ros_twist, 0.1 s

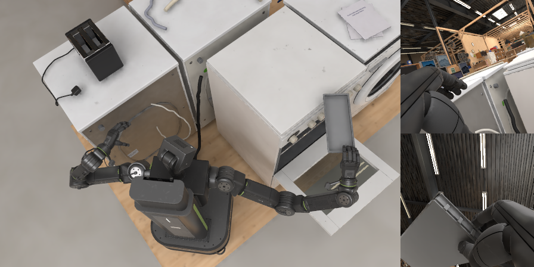R 183 -696 849, 100 4 2, -3 8 100, 0, tips 14 40 100, 18 50 104, 3 50 104, -11 50 103, -23 55 92. L 178 236 835, 53 -51 -68, -76 6 -64, 81, tips 13 10 103, 18 -89 104, 3 -90 105, -11 -90 102, -24 -88 86. Camera -406 -348 2170, 41 17 -89, 14 -98 -12

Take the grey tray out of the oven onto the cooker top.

right_twist: {linear: {x: 0.156, y: 0.162, z: 0.038}, angular: {x: -0.05, y: 0.07, z: 0.20}}
right_gripper: {position: 0.000}
right_thumb: {thumb_x: 0.000, thumb_y: 0.000, thumb_z: 0.000}
right_index: {index_x: 0.000, index_y: 0.000, index_z: 0.000}
right_middle: {middle_x: 0.000, middle_y: 0.000, middle_z: 0.000}
right_ring: {ring_x: 0.000, ring_y: 0.000, ring_z: 0.000}
right_little: {little_x: 0.000, little_y: 0.000, little_z: 0.000}
left_twist: {linear: {x: 0.000, y: 0.000, z: 0.000}, angular: {x: 0.00, y: 0.00, z: 0.00}}
left_gripper: {position: 0.081}
left_thumb: {thumb_x: 0.000, thumb_y: 0.000, thumb_z: 0.000}
left_index: {index_x: 0.000, index_y: 0.000, index_z: 0.000}
left_middle: {middle_x: 0.000, middle_y: 0.000, middle_z: 0.000}
left_ring: {ring_x: 0.000, ring_y: 0.000, ring_z: 0.000}
left_little: {little_x: 0.000, little_y: 0.000, little_z: 0.000}
